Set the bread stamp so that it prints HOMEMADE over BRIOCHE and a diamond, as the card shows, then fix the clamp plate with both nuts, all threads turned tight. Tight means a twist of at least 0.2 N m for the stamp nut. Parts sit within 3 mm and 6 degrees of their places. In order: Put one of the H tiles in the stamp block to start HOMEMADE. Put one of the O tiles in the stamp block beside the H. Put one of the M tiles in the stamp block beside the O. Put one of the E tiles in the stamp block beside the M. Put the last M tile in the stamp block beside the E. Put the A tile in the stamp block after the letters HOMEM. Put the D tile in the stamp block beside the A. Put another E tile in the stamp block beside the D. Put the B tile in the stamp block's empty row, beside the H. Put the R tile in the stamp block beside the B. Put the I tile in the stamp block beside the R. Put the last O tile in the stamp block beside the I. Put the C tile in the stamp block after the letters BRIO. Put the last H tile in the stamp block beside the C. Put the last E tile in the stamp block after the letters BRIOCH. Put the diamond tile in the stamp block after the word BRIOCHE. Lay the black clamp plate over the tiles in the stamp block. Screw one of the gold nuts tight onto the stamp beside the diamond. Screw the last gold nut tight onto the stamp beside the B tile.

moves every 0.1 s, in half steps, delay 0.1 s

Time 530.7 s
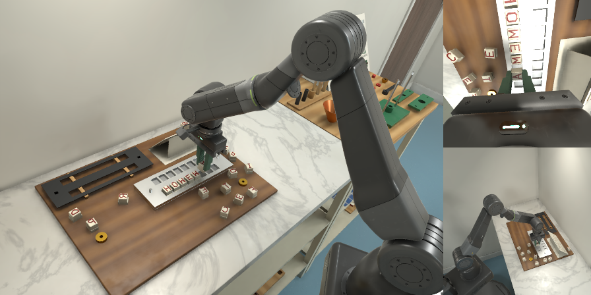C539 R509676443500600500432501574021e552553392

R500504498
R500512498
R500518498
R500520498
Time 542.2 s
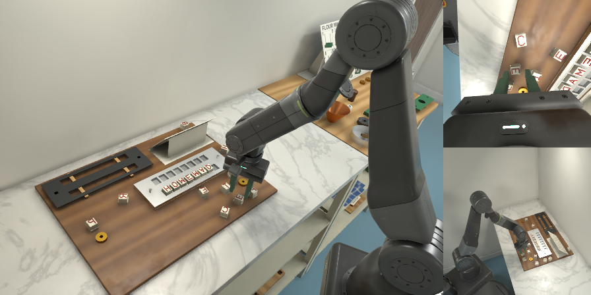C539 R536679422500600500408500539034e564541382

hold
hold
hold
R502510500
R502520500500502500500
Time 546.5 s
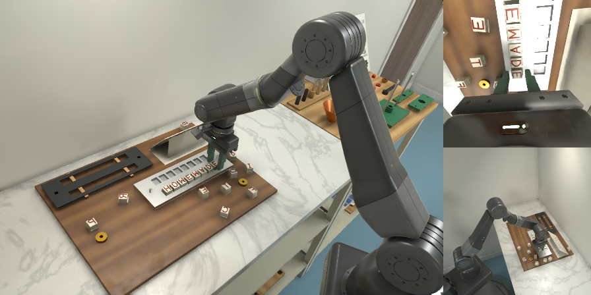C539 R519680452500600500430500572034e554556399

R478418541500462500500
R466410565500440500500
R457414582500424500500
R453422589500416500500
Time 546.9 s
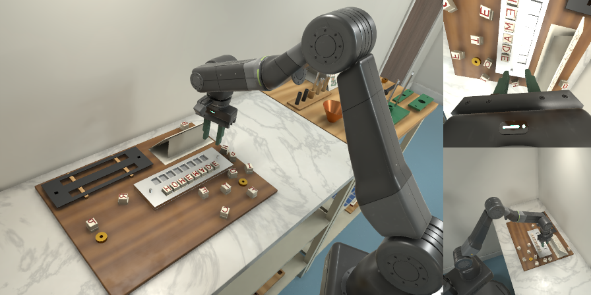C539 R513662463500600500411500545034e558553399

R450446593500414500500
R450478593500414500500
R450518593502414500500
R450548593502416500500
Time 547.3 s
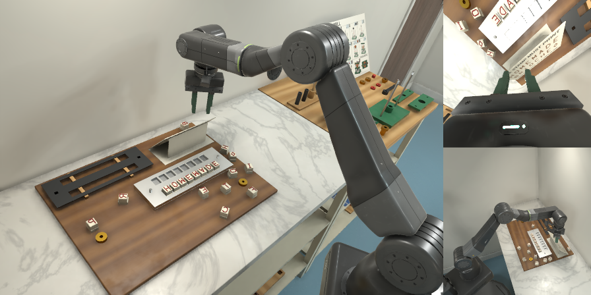C539 R502654483500600499402500482034e553564408

R454572585500420500500
R460586574500430502500
R475588550502452502500
R487578526502474502500
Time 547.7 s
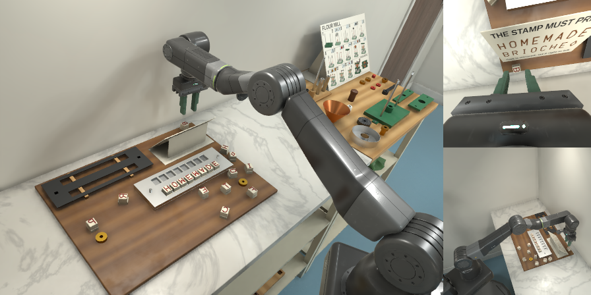C539 R493669501500600499426500433034e543594423

R495550507502490500500
R498526500
R501508496
hold
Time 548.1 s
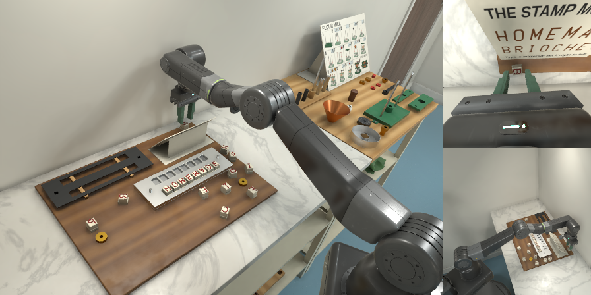C539 R492679503501600500431500428034e541606426

R500498498
hold
hold
R500508498500498502500
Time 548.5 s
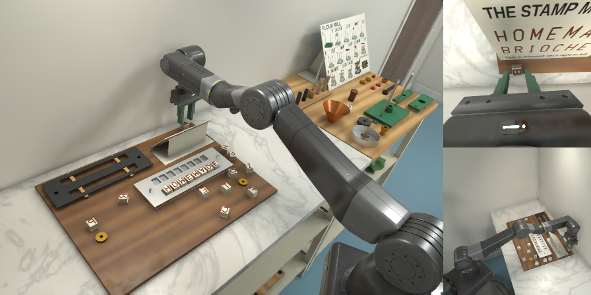C539 R492679503500600500431500428034e541606426

R500518498
R502524498
R503522496502500500466
R503514496
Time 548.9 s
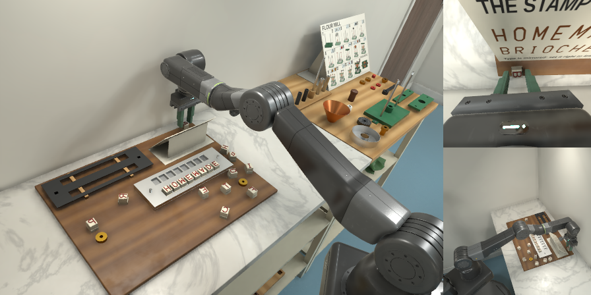C539 R492684503500600500431499427034e541608426

R501504496500500500500
hold
hold
hold
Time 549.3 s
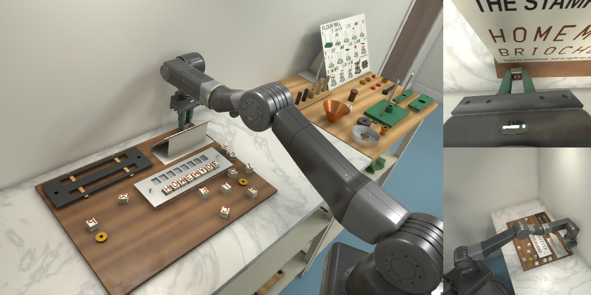C539 R492685503500600500431500427021e541608426

R502496498
R500490498
R501480496
R500456488500506500500
R498432477500514500500
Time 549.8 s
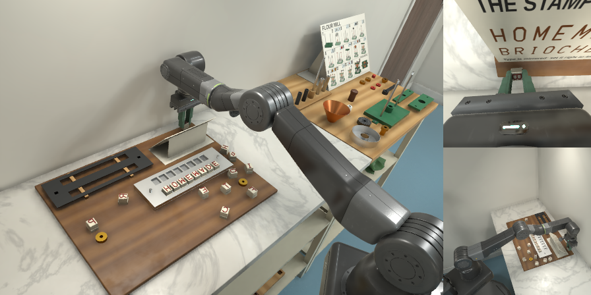C539 R492683503500600500431500427021e541607426

R491412448500532500500
R485408418500550498500
R480404397500564498500
R479408390500570500500
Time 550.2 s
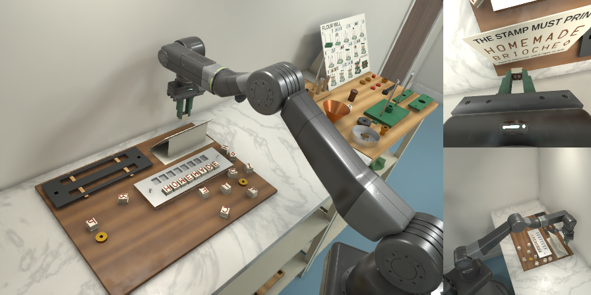C539 R489667493500600500416500445021e542589418

R480422387500572500500
R478442386498572500500
R478470386498574500500
R478494386500574500500
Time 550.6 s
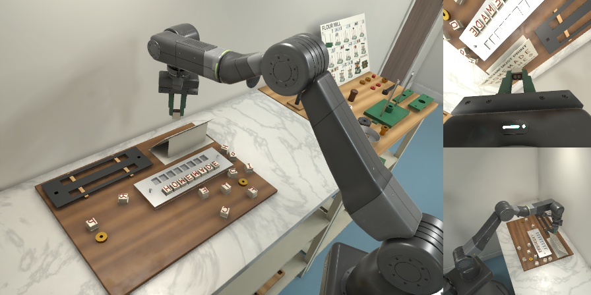C539 R485651469500600500400500495021e544567402

R478524386500572500500
R478548388500572500500
R481572395500568500500
R482582407500560500500
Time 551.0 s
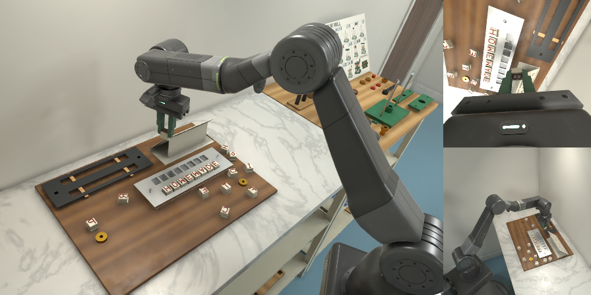C539 R479655445500600500412500548021e543559389

R489582437500542502500
R496572467500522502500
R500550488
R501524496500502500500
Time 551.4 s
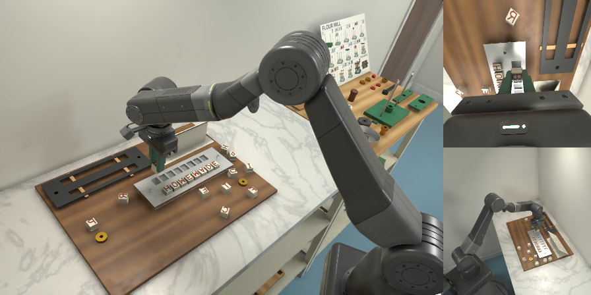C539 R477673431500600500432500573021e537562384

R502508498
hold
hold
hold
R500508500
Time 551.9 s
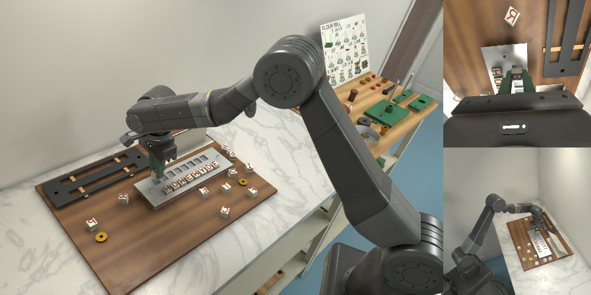C539 R477676431500600500432500574021e536564384

R500518500
R500522500
R502520498
R502518498
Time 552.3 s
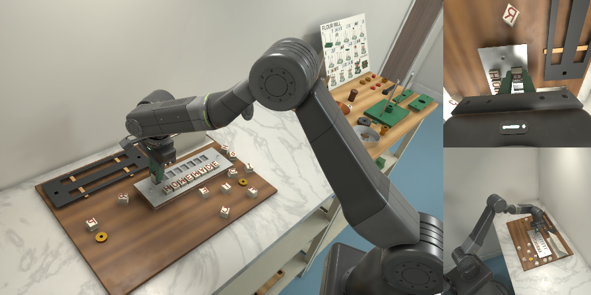C539 R476680431500600500432500574021e535565385

R502516498
hold
R502502500
hold
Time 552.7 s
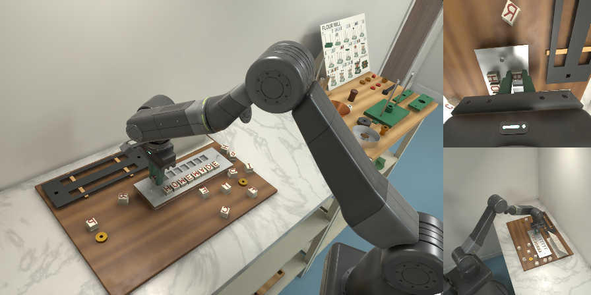C539 R476683431500600500432500574021e534567385

hold
R500498498500500500513
hold
hold
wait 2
